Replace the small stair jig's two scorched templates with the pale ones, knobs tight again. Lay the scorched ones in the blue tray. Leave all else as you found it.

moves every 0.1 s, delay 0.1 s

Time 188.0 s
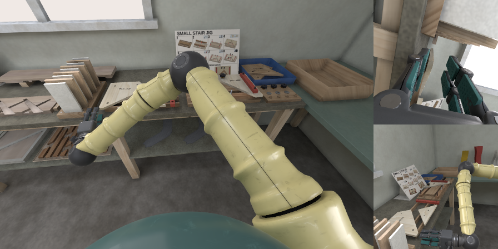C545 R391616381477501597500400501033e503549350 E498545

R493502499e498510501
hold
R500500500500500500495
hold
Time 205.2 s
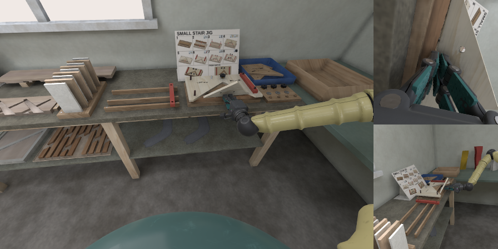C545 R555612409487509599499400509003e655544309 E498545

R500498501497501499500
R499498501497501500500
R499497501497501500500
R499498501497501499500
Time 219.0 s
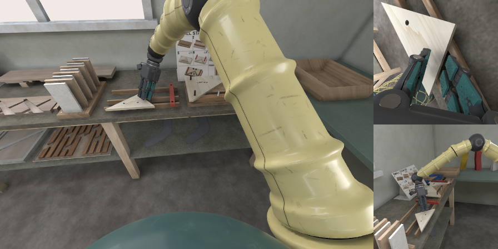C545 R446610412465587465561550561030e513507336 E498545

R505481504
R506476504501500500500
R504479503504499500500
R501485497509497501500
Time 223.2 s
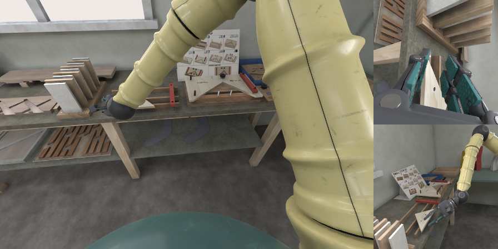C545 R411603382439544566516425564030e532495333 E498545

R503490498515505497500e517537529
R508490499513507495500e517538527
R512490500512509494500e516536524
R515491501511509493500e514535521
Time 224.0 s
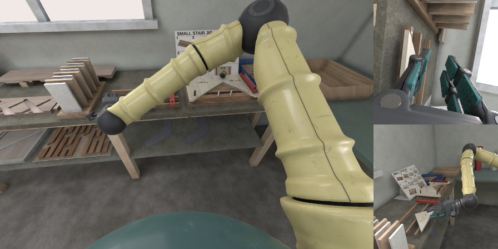C545 R420595382462527588509406532030e546523352 E498545

R519497501504508492500e509526510
R518498502503507493500e508522508
R515498501502506494500e505517506
R513499500501505495500e505515505
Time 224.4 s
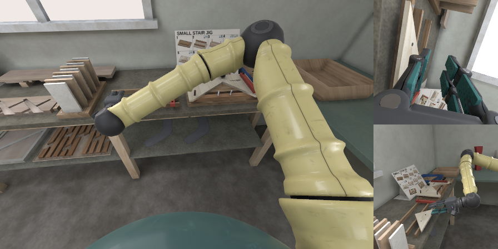C545 R428593382475526593500404526030e551534357 E498545

R510499500501504496500e504512504
R506500501501503498500e501507502
R502499500e500503501
R500499500500501499500
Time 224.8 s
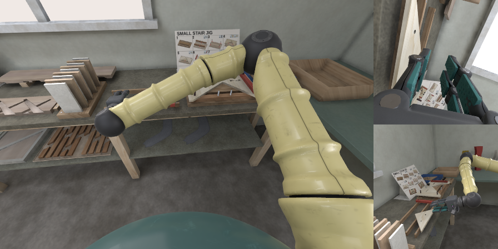C545 R433593382482526595496403526030e553539358 E498545

hold
R500500500500500500500
R500500500500500500505
R500505500501500501500
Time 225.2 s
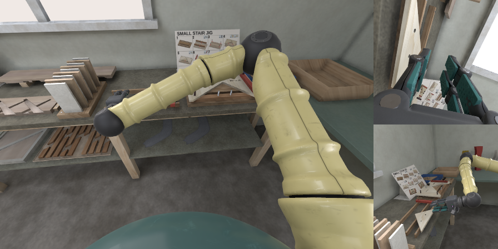C545 R433593383483526595495403526030e553539359 E498545

R500512499504500501500
R500520499506500501497
R500527499508500501500
R499531500510500502500
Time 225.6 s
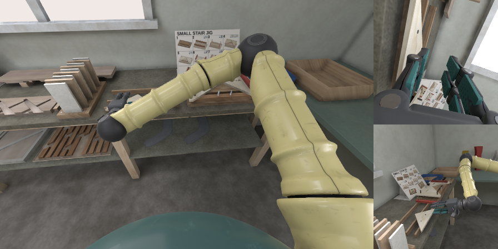C545 R433597383483521596496402521032e551542359 E498545

R499532500510500502500
R500529499509500501500
R500525499508500501500
R500519499506500501500
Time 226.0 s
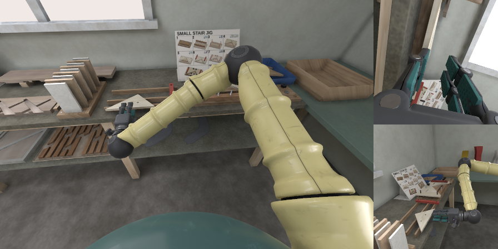C545 R433611383483507598499400507032e543550361 E498545

R500514499504500501500
R500507500
hold
hold
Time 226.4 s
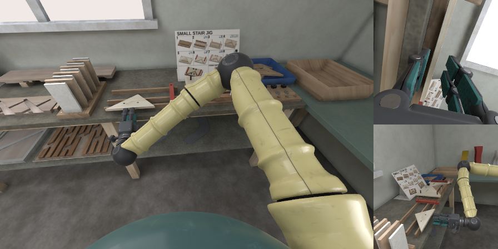C545 R433617383483500598500400500032e540554361 E498545

R500500501500500500490
R499500507
R498500513500500500488
R498500518
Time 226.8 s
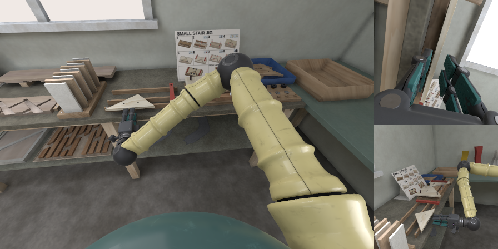C545 R433617384483500598500400500022e540555361 E498545

R498500520
R498500518
R498500513
R499500507
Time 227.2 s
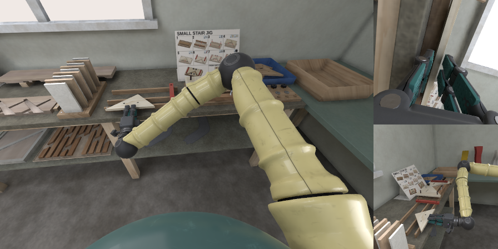C545 R432617392483500599500400500019e541554361 E498545

hold
hold
R500500499500500500487
hold
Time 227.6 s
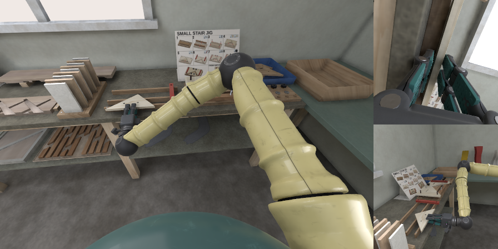C545 R431617394483500598500400500019e541554361 E498545

R500500500
hold
hold
hold
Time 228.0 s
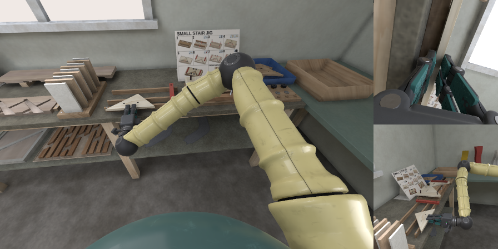C545 R432617394483500598500400500011e541554361 E498545

R500491500
R502481501
R510474501
R519473502
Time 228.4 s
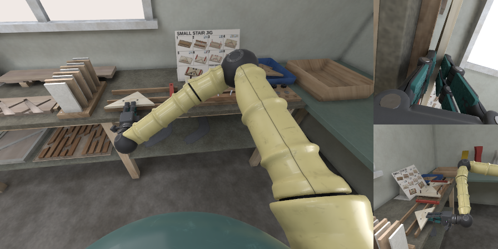C545 R432612394483500598500400500011e542552361 E498545

R531473505
R541474506e546479496
R548479507e552484495
R550486508e552486493
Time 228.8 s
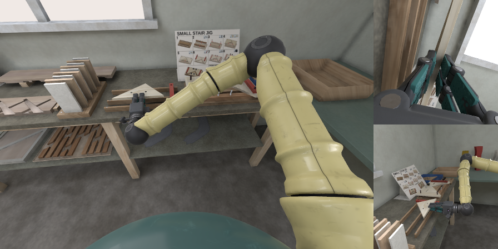C545 R447601395482500598500400500011e557542359 E498545

R552493508
R553498508
R554500508
R554500508
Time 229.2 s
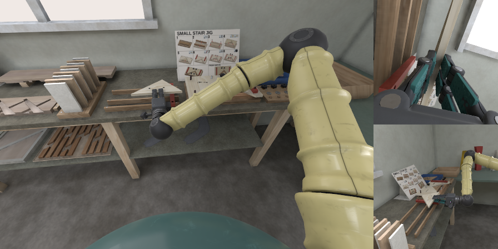C545 R470598399482500598500400500011e580537355 E498545

R554500508
R555499508
R555500507
R554500507
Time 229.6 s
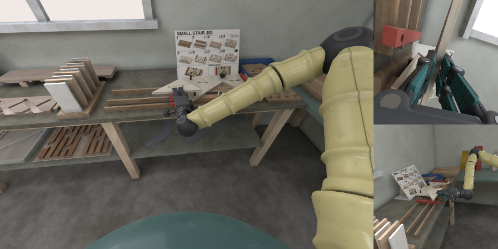C545 R494598402482500598500400500011e603535347 E498545

R554500508
R554500508e552504469
R554499508e552505466
R554500508e549506464
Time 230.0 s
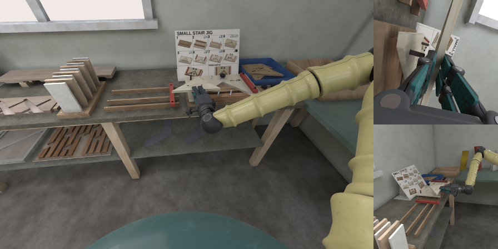C545 R517598405482500598501400500011e626535334 E498545

R554500507
R553500507500501499500
R547502506
R540505506
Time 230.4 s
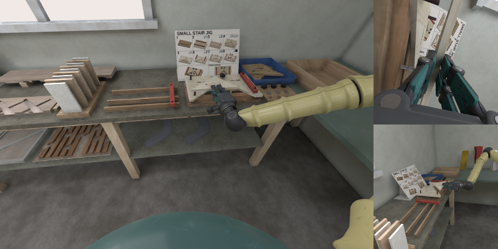C545 R540598408483500599500400500011e646537318 E498545

R533508505
R527510503
R518511502
R511508501
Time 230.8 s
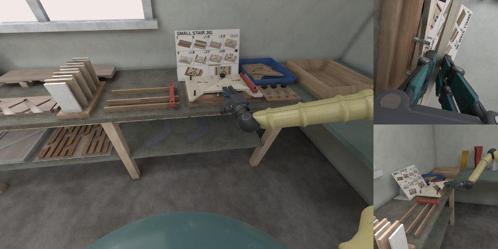C545 R554602409483500599500400500011e656542307 E498545

R505504501
hold
hold
hold
hold
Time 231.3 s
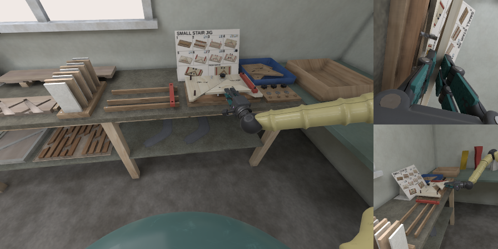C545 R556604410483500599500400500011e658544305 E498545

hold
hold
hold
R499499500
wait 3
R499500497
R499501496
R499502497
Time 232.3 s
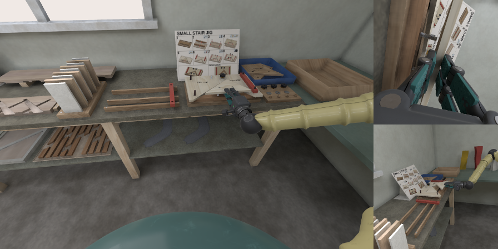C545 R556604409483500599500400500011e658544305 E498545

R499503498
R499504499
R499503500
R499502500
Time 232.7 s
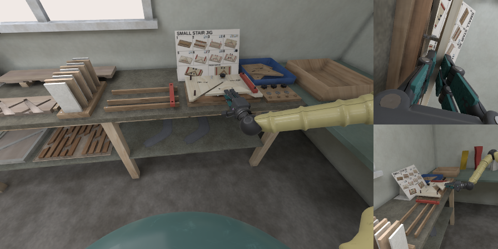C545 R555606409483500599500400500011e658544306 E498545

hold
hold
hold
R500504500
R500509500
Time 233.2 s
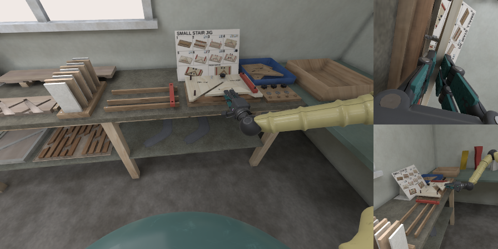C545 R555606409483500599500400500011e658545306 E498545

R500512500
R499511500
R499509499
R500508499
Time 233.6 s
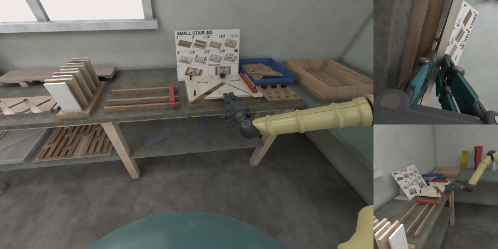C545 R555611409483500599500400500011e657547308 E498545

R500504500
hold
hold
hold
R499500499500499500514
